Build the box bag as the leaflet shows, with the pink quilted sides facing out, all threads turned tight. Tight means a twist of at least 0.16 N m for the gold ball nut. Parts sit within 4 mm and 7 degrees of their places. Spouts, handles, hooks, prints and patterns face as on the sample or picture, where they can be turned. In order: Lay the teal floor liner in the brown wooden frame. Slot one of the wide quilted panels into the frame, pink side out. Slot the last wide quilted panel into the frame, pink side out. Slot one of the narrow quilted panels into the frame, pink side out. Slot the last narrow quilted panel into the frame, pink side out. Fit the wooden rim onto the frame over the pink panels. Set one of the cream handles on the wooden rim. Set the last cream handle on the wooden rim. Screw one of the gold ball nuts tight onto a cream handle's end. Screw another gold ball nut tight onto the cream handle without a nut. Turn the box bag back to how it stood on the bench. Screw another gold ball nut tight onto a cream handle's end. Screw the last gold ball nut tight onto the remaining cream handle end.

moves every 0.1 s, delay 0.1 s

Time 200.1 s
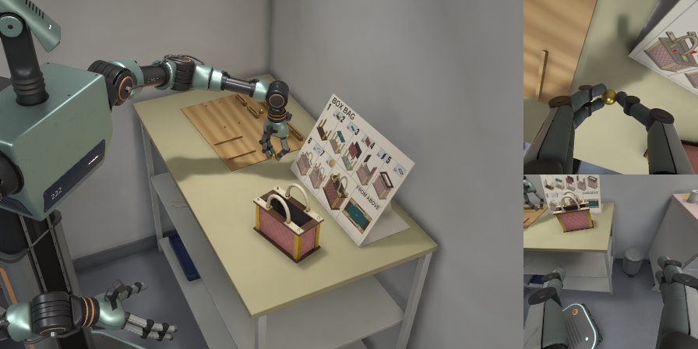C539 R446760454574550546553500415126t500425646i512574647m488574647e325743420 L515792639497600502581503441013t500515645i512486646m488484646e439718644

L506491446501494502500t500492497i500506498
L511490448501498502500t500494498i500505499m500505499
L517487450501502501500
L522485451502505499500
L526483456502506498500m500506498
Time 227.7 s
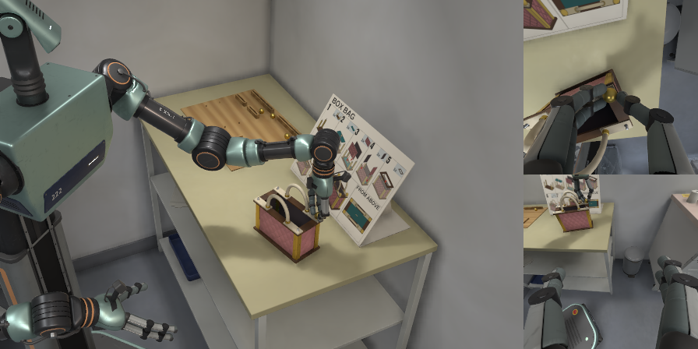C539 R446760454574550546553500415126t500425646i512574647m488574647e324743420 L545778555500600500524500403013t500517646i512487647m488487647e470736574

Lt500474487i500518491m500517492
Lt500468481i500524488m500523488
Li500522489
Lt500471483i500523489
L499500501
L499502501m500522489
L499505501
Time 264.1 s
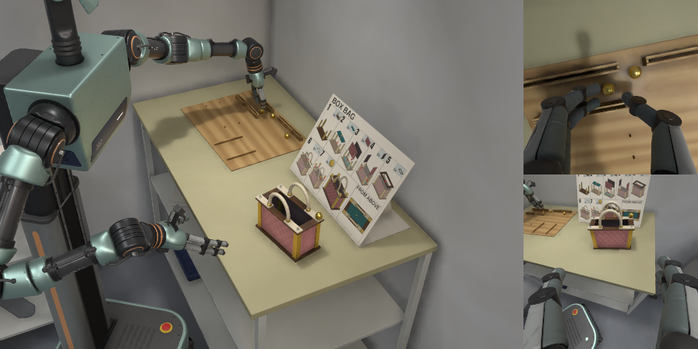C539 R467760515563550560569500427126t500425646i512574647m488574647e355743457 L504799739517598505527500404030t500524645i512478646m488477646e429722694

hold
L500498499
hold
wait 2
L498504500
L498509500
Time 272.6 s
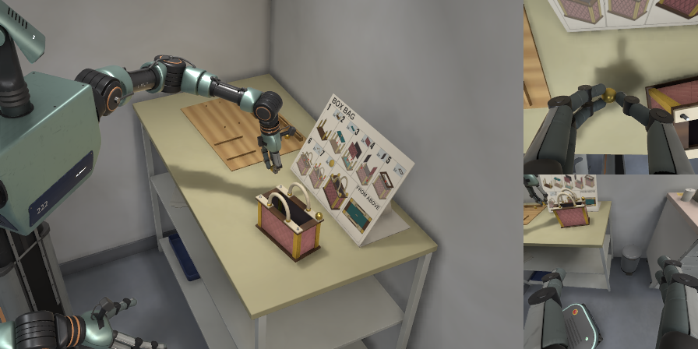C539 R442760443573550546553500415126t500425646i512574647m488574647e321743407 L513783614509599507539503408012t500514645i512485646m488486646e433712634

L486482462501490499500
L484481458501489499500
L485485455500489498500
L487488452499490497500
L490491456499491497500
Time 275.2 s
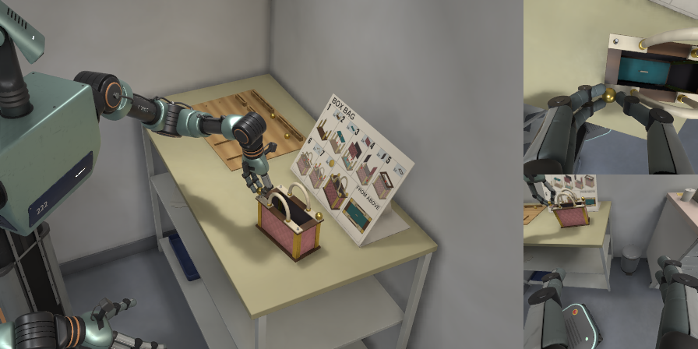C539 R442760442573550546553500415126t500425646i512574647m488574647e321743407 L503775577513598512567500426012t500515645i512485646m488486646e434741615

L499506500
L499505500
L499503500
hold
Lt500492498i500506498m500506498
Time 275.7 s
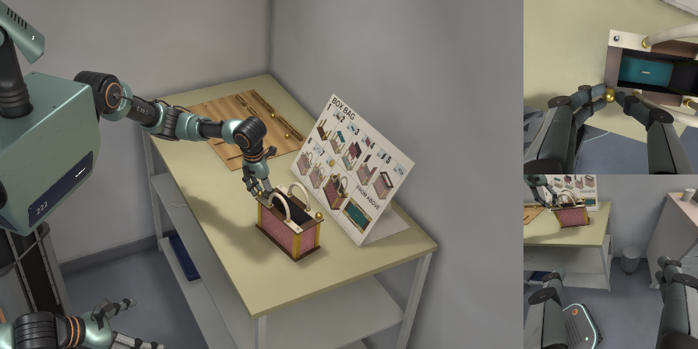C539 R442760442573550546553500415126t500425646i512574647m488574647e321743407 L504778577513598512568500427012t500515645i512485646m488487646e433743614

Lt500491497
Li500507497m500507497
L499501501500501500500t500486494i500510496m500511496
L499502501500504500500t500485493i500511495m500512495
L498502501500517500500t500484493
L498502502500537500500i500511496
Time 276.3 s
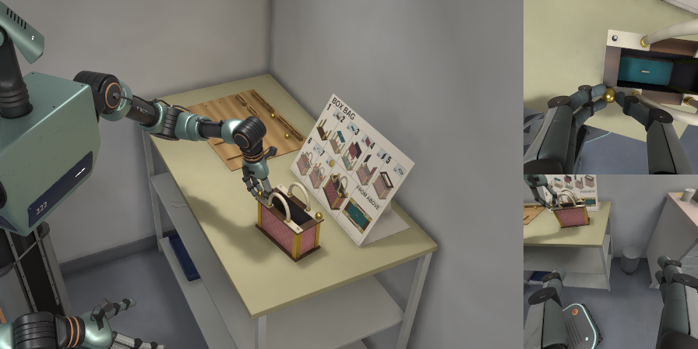C539 R441760442573550546553500415126t500425646i512574647m488574647e321743407 L504778577514598511564500423010t500514645i512486645m488487646e433742614

L497502502499552499500t500485494
L497502503498556498500
L497502503498556498500
L498502503498556498500
L499502503499553498500
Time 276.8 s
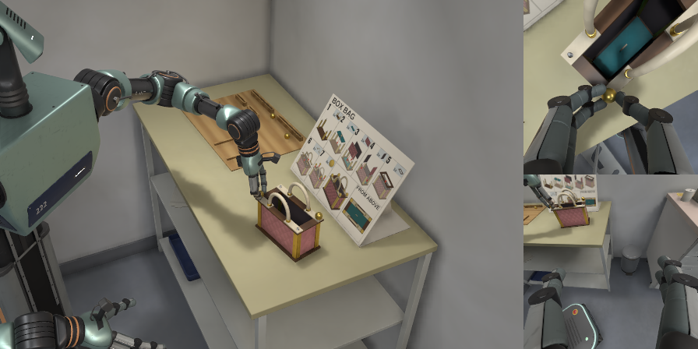C539 R441760442573550546553500415126t500425646i512574647m488574647e321743408 L503778577519598491467498406010t500514645i512486645m488488645e431717633

L499502503500551497500
L499502502501549497500
L499502502503550497500
L500502502505550497500
L500502501506550497500
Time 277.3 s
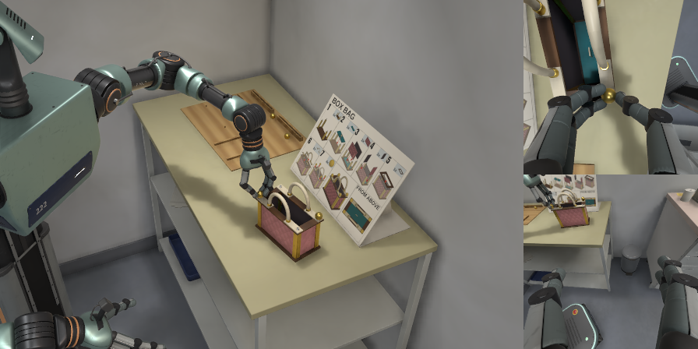C539 R441760442573550546553500415126t500425646i512574647m488574647e321743408 L503778578511598481408503461010t500514645i512485645m488487646e432710635

L500502501507552496500
L500502500507554495500
L500502500507556494500
L500502500507556494500
L499502500506556493500
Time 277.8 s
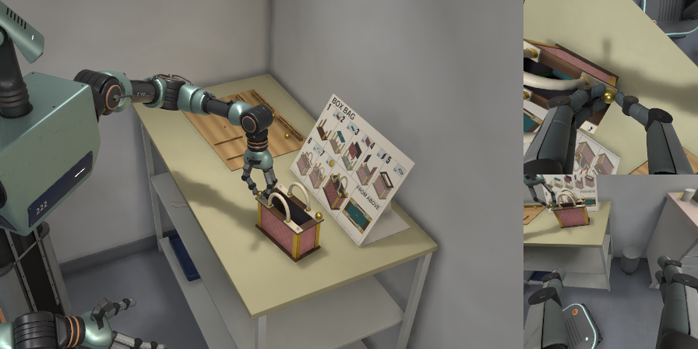C539 R442760442573550546553500415126t500425646i512574647m488574647e321743407 L503779579504599487417510554010t500513645i512485645m488487646e433725628

L499502500506557493500
L499502500505557492500
L499502499504557493500
L499502499504556494500
L500502500504556495500
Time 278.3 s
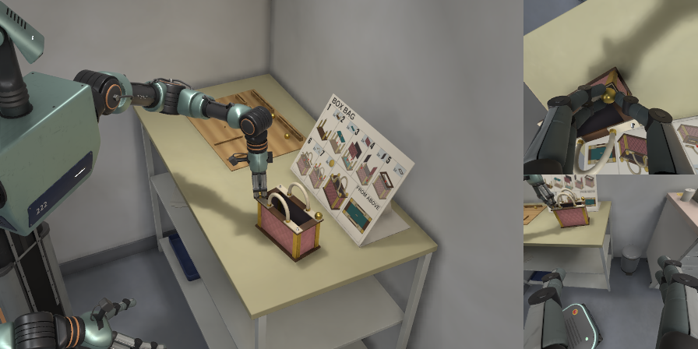C539 R442760442573550546553500415126t500425646i512574647m488574647e321743407 L503779578506599491505508600010t500513645i512485645m488487646e433728626

L500502500504557495500
L499502499504556495500
L498502499503556495500
L498502499503557495500
L498502499504557495500t500486494i500510497m500511495
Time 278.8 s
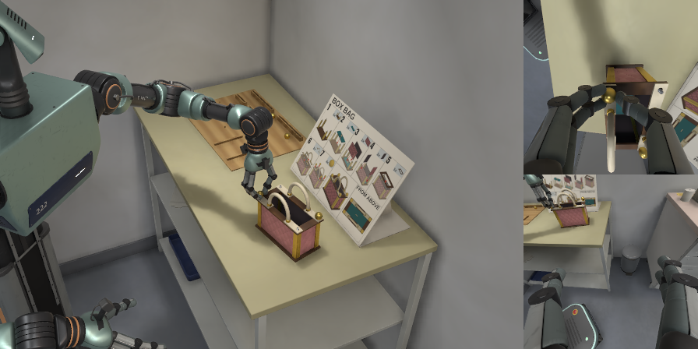C539 R442760442573550546553500415126t500425646i512574647m488574647e321743407 L504778578507599491588498547010t500514645i512486645m488487646e433729626

L498502499504557495500t500494498i500504499m500505498
L498502500503557496500t500500499i500499500m500499500
L498502500502540497500t500501499i500498500m500498500
L499503500501517498500t500502499i500497500m500496500
L499502501498489500500t500503500i500496501m500495500
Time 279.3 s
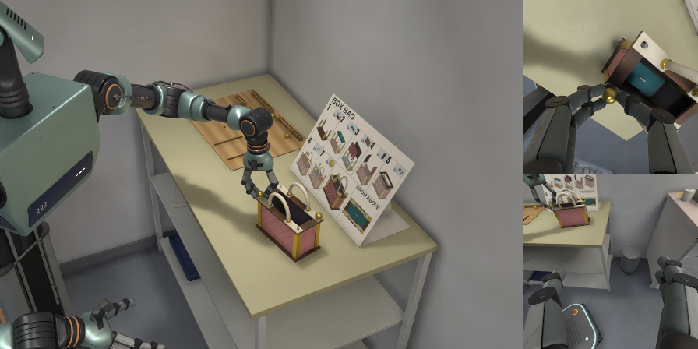C539 R442760442573550546553500415126t500425646i512574647m488574647e321743407 L504779578507599492592491462015t500517645i512484645m488485646e433730625

L499499502495464502500t500503500i500496500
L498497502493451503500m500497500
L498497501492447503500t500502500i500499500m500498500
L498497501492447504500t500502500i500500501m500498500
L498497501492445506500i500499501
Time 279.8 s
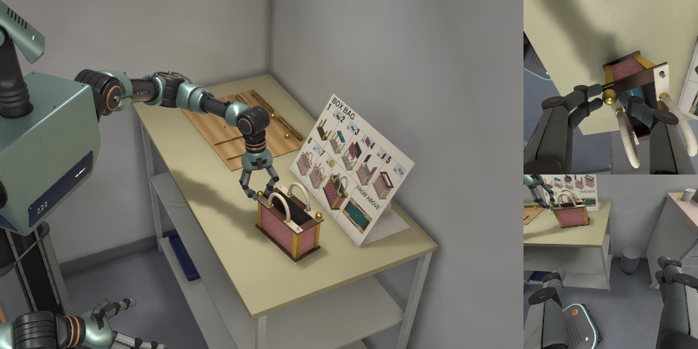C539 R442760443573550546553500415126t500425646i512574647m488574647e321743407 L504779578510599487590496544023t500520645i512481645m488481646e432721631

L498498501492445507500i500499501
L499498501493445507500i500499501
L498497501493445508500
L498497500493444508500
L498497500493444508500
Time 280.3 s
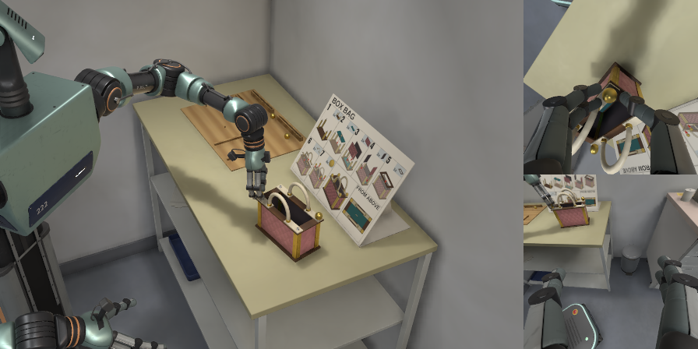C539 R442760442573550546553500415126t500425646i512574647m488574647e321743407 L503778579512598485520513597025t500521645i512479646m488480646e432715634

L498498500493445509500
L498498500493445509500
L498499499494444509500
L498499499494444509500
L498499499494446508500
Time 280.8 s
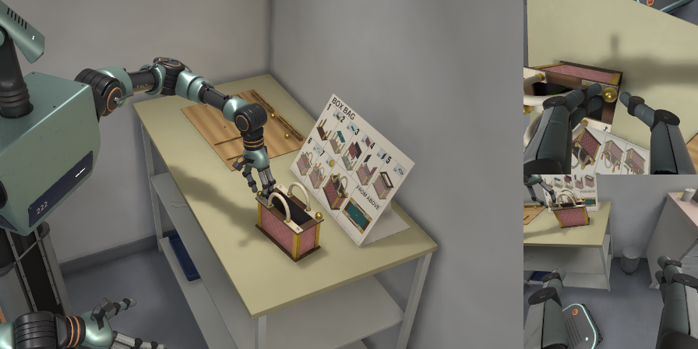C539 R442760442573550546553500415126t500425646i512574647m488574647e321743407 L503778578511598485425518564025t500521645i512479646m488480646e432714634

L498498500494445508500
L499498499493444508500
L499499499493445508500
L499500499493445508500
L499501499494445509500
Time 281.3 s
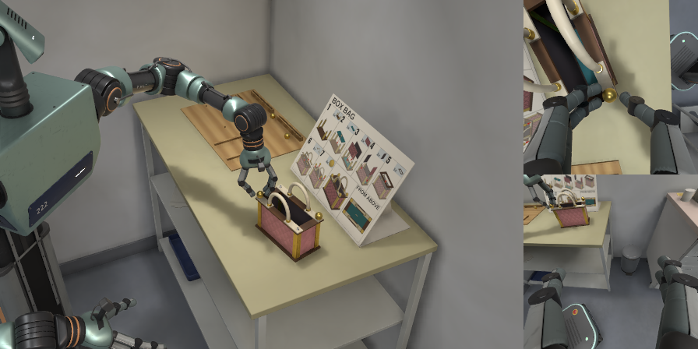C539 R442760442573550546553500415126t500425646i512574647m488574647e321743407 L503777578512598485406506467025t500521645i512479646m488480646e432714634

L499501499494445509500
L500501500494445508500
L500500500495444509500
L500500499496444509500
L500501499498445509500
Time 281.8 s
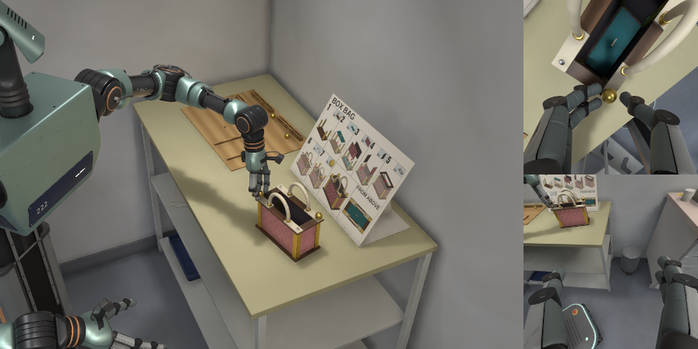C539 R442760442573550546553500415126t500425646i512574647m488574647e321743407 L503778578510598486479488403025t500521645i512479646m488480646e432719632

L500501500499444509500t500496500i500505500m500504500
L500501500499444509500
L500500500499457506500
L499500500500478503500t500501500i500501500m500499500
Lt500496499i500503499m500502499
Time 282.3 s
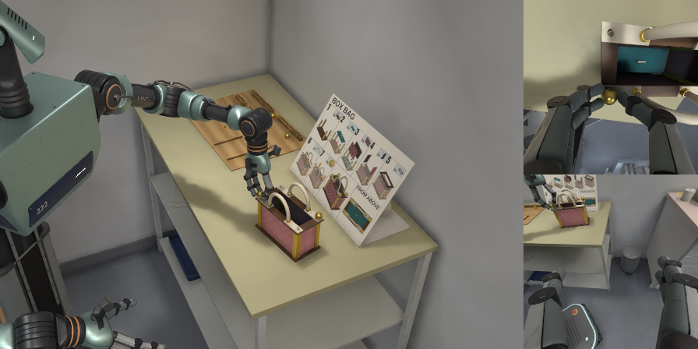C539 R442760442573550546553500415126t500425646i512574647m488574647e321743407 L504779578507599491564489424017t500518645i512483647m488483646e433729626

Lt500492497i500506498m500506498
Lt500493498i500505498m500505499
Li500505498
Lt500492497i500506498m500504499
L498499500501512499500t500490496i500508497m500507498
L498499500502534497500t500489496
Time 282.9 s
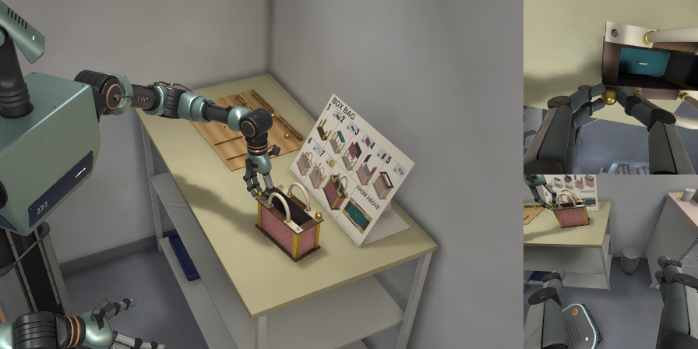C539 R442760442573550546553500415126t500425646i512574647m488574647e321743407 L504779578506599492565490425015t500517645i512485646m488485646e433730625

L498499500503550496500i500509497
L498499500503555495500t500489496
L498499500503555495500t500487495i500510496m500508497
L498499500503556495500t500486494i500512496m500509497
L498499501504557495500t500486494m500510497
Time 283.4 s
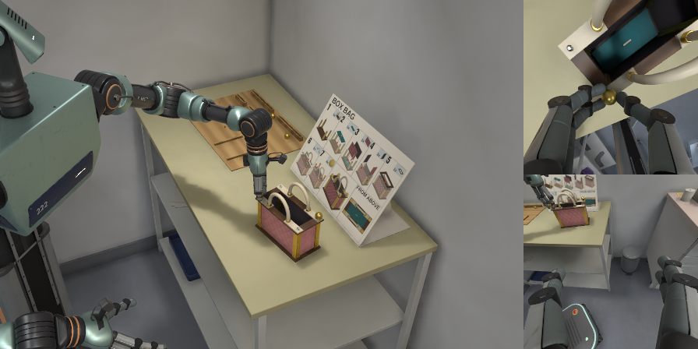C539 R442760442573550546553500415126t500425646i512574647m488574647e321743407 L503779577506599491488492401013t500515644i512485646m488486645e433730625

L498499501504556495500t500486494i500513495m500510496
L498499501503556495500
L498499501503557495500
L498499501504557495500
L499499501504556495500
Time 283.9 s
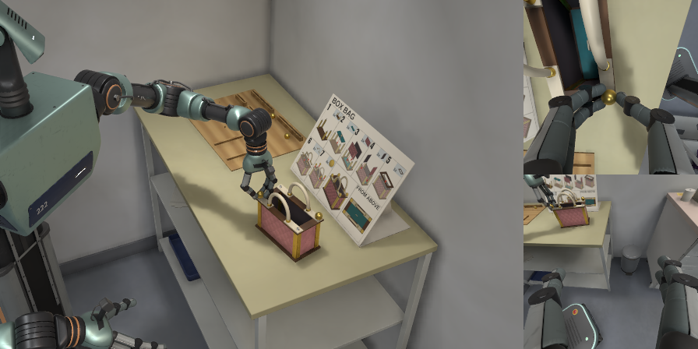C539 R442760442573550546553500415126t500425646i512574647m488574647e321743407 L503780578506599491404503471012t500515644i512485646m488486645e433729626

L499499501503555495500
L499498501503557495500
L499499501503556495500
L500499500504556495500m500512496
L500498500504556495500
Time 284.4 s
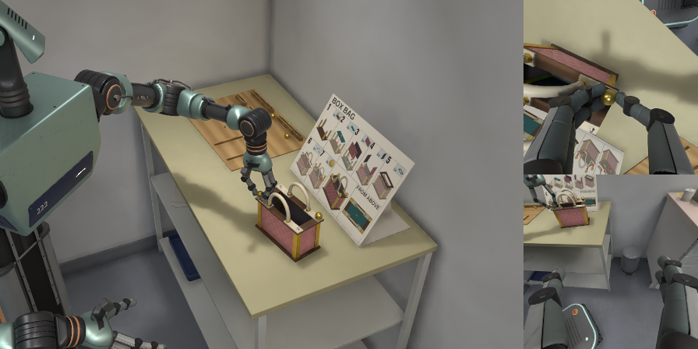C539 R442760443573550546553500415126t500425646i512574647m488574647e321743407 L503780578506599491420510559011t500514644i512485646m488486646e433728626

L500498500503556495500
L500499500503556495500
L500499500503555495500t500488496
L499499500503557495500
L499499499503557495500t500489496i500512496m500511495
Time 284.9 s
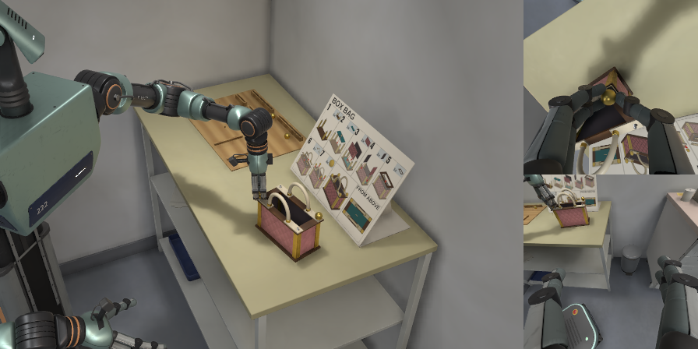C539 R442760442573550546553500415126t500425646i512574647m488574647e321743407 L504780578506599492521507598011t500514644i512485646m488486646e433729626

L499499499504557495500t500490496i500511496
L499499499504556495500t500491496i500510496m500510495
L499499499503556495500t500491497i500509497m500509496
L499499500503556495500m500508496
L499499500503556495500t500495499i500504499m500504499
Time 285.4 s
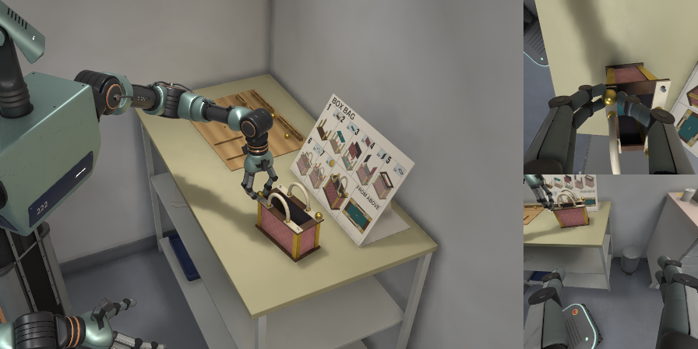C539 R442760442573550546553500415126t500425646i512574647m488574647e321743407 L504780578506599492595497532012t500516645i512486646m488486646e433730625

L499499500504557495500t500499500i500501500m500499500
L499499499503543496500t500501499i500499500m500498500
L499499500501522498500t500502499i500497500m500497500
L499498500498494500500t500503499i500496500m500496500
L499498501495468501500m500497500
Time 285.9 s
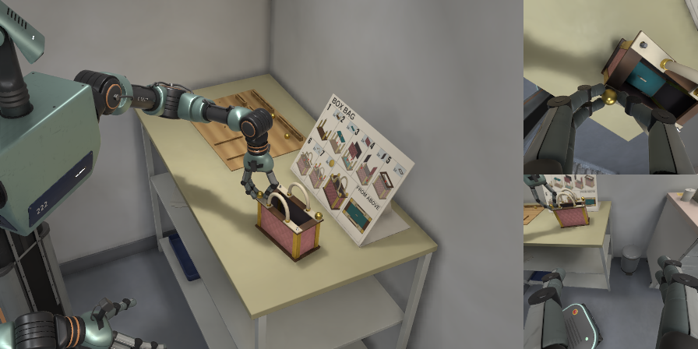C539 R442760442573550546553500415126t500425646i512574647m488574647e321743407 L504779578506599492592491462016t500518645i512484646m488484646e433730625

L498497501494453502500t500501500
L498497502493448503500t500501500m500498500
L498497502492447504500t500501501i500499500
L498498501491445505500t500502501i500499500m500498500
L498498501491445506500i500499500
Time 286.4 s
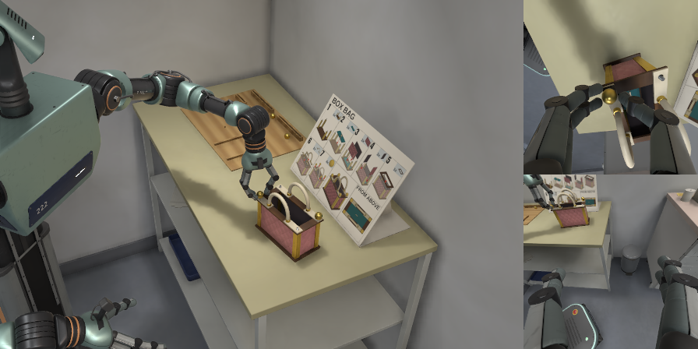C539 R442760442573550546553500415126t500425646i512574647m488574647e321743407 L504779578510599487592496540022t500520645i512481646m488481646e432721631

L499497501492445508500i500499500
L499497500493444509500
L498497500494444509500
L498497500494445508500
L498498500494446508500
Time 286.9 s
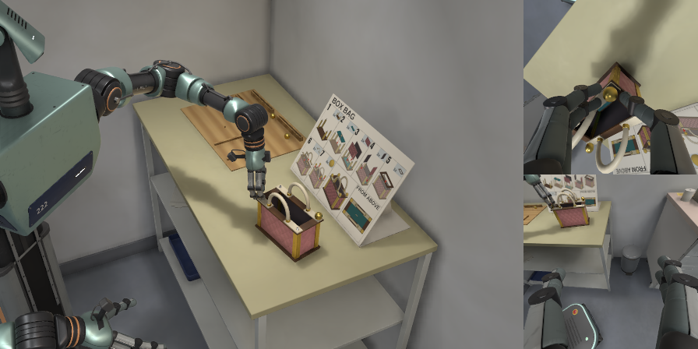C539 R442760442573550546553500415126t500425646i512574647m488574647e321743407 L503778578511598485512514598025t500521645i512480646m488479646e432715633

L497499500493445508500
L498499500493445508500
L498499500493445509500
L498499499493445509500
L499499499494444508500
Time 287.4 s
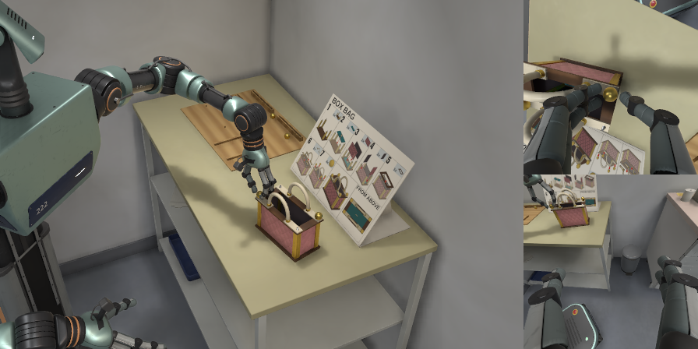C539 R442760442573550546553500415126t500425646i512574647m488574647e321743407 L503778578511598485422518560025t500521645i512480646m488479646e432713634

L499499499494444508500
L499499499493445508500
L499499499493445509500
L499500499494445509500
L499501499494445508500
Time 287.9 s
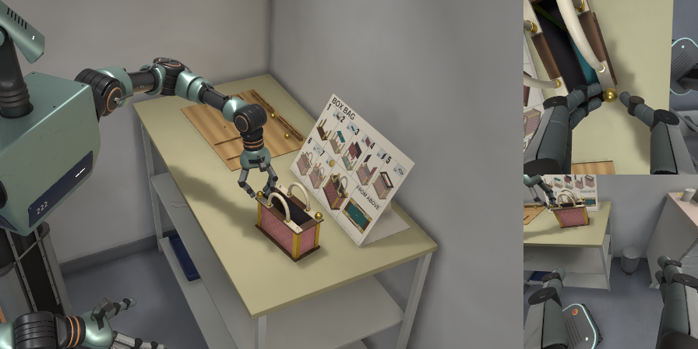C539 R442760442573550546553500415126t500425646i512574647m488574647e321743407 L503778578511598485412503452025t500521645i512480646m488479646e432716633

L499501499494445508500
L500500500495445509500
L500500500496445509500
L500501500497443509500
L500501499498444509500t500495500i500505500m500504500
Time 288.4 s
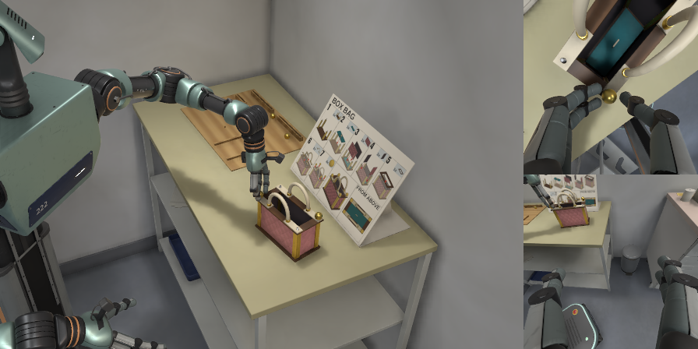C539 R442760442573550546553500415126t500425646i512574647m488574647e321743407 L503779578510599487496487401025t500521645i512479646m488479646e432723630

L500501499499445509500
L500500500499453507500t500495500i500505500m500504500
L499500500500474504500t500499500i500501500m500501500
Lt500496498i500503499m500502499
L498499500t500492497i500506498m500506498
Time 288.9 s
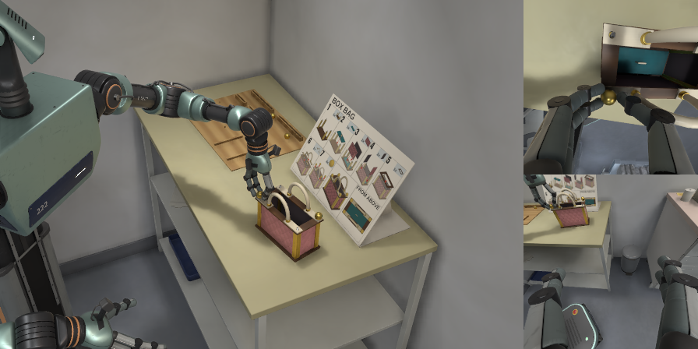C539 R442760442573550546553500415126t500425646i512574647m488574647e321743407 L504779578506599491565489425017t500517646i512484647m488483646e433730625

Lt500489495i500508497m500508497
hold
Lt500488496i500509497m500508498
L498499500500509499500t500488496
L498499500502530497500t500488495m500509497
L498499500503548495500i500509497
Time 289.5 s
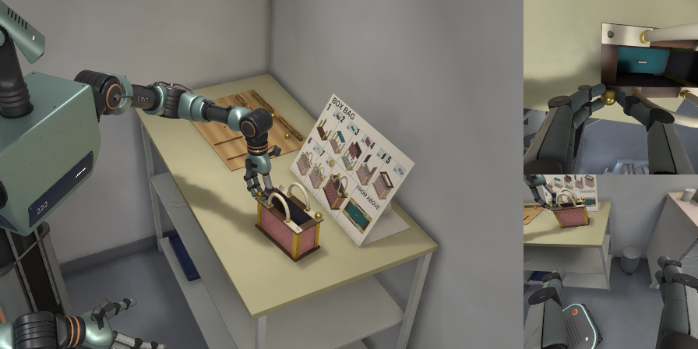C539 R442760442573550546553500415126t500425646i512574647m488574647e321743407 L504779577506599491557489418014t500515645i512485646m488484646e433730625

L498499500503554495500t500488495m500508497
L498499500504556495500
L498499500504556495500t500486494i500511495m500510496
L498499501503555495500i500512495
L499499501503556495500
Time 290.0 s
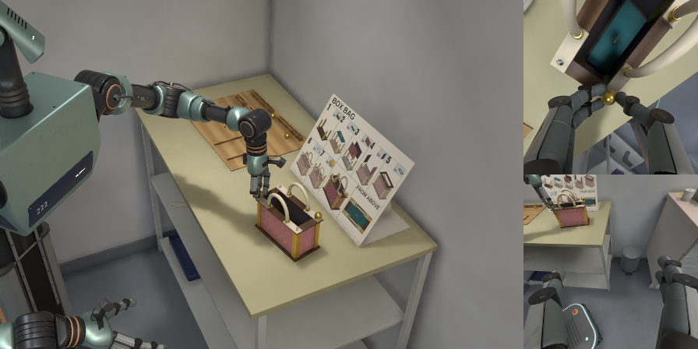C539 R442760442573550546553500415126t500425646i512574647m488574647e321743407 L503779577506599492461495408013t500515645i512485646m488484646e433730625

L499499501504557495500t500487495i500510496m500509497
L499499501504557495500t500490496i500508497m500507498
L499499500503557495500i500510497
L499499501503556495500t500489495i500512495m500508497
L499499501504557495500t500488495i500513495m500510496
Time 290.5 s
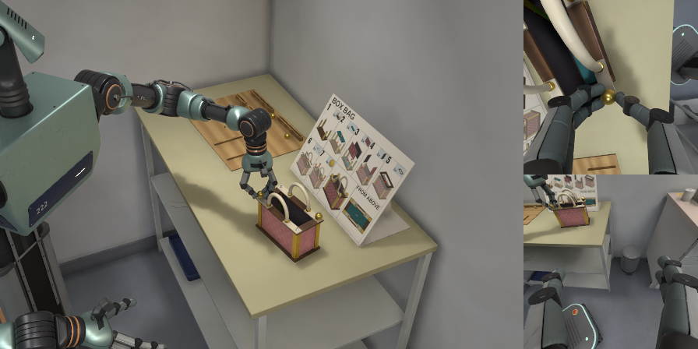C539 R442760443573550546553500415126t500425646i512574647m488574647e321743407 L503780578506599491401505487013t500514644i512484647m488484646e433729626

L499499500504556495500
L499499500503556495500
L500499500503555495500
L500499501503555495500i500512495
L500498500503556495500
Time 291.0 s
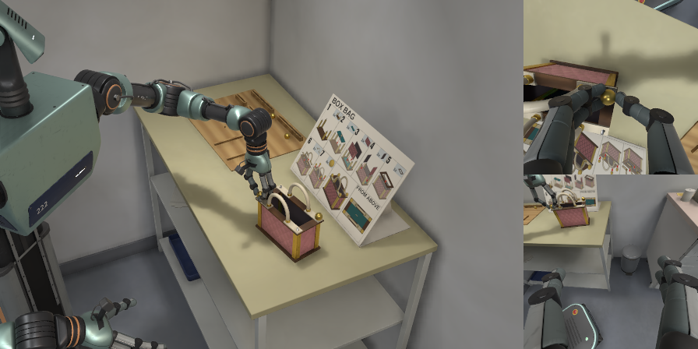C539 R442760443573550546553500415126t500425646i512574647m488574647e321743407 L503780578506599492439510579012t500514644i512485646m488484646e433729626

L500499500504556495500
L500499499504556495500
L499498499503555495500
L499498499503556495500
L499499500503555495500
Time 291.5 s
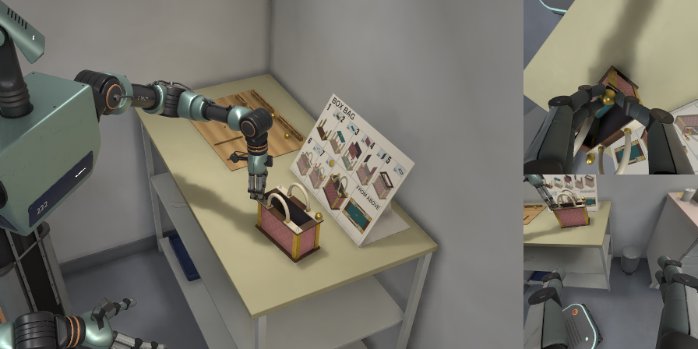C539 R442760442573550546553500415126t500425646i512574647m488574647e321743407 L504780578506599492547505588012t500514644i512485646m488484646e433730625

L499499500504556495500
L499499500504557495500
L499499499503556495500
L499499499503556495500t500493497i500506498m500506498
L499499499503557495500t500498500i500502500m500501500
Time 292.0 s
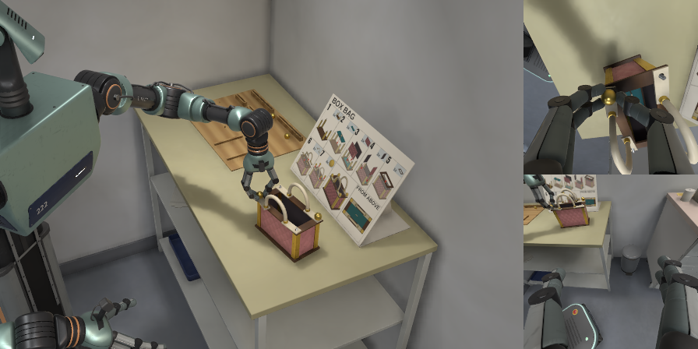C539 R442760442573550546553500415126t500425646i512574647m488574647e321743407 L504780578506599492599495515013t500515645i512484646m488485646e433730625

L499499500503548495500t500501499i500501499m500498500
L499498500502526497500t500502500i500498500m500497500
L499498500500500499500t500503500i500497500m500496500
L499498501496472501500t500502500i500498500
L499497502493454503500
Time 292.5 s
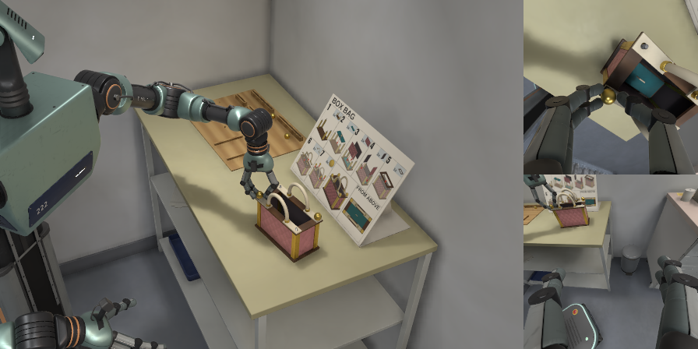C539 R442760442573550546553500415126t500425646i512574647m488574647e321743407 L504779578507599491595491470019t500518645i512482646m488481646e433730625

L499497502492448503500t500501500i500499500
L498497501492447504500t500502500
L498497501492445505500i500499500
L498497501492445506500
L498498501492445507500t500501500i500499500
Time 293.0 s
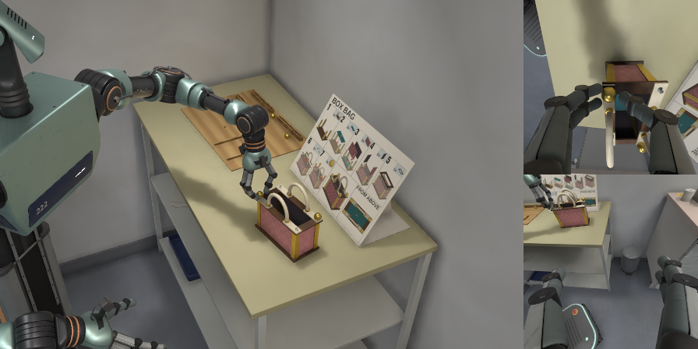C539 R442760443573550546553500415126t500425646i512574647m488574647e321743407 L504778578511598486578500563023t500520645i512481646m488480646e432720632

L498498501493445508500
L498497500493445509500t500501500i500499500m500499500
L498497500493445508500
L498498500494445508500
L498499500494445509500
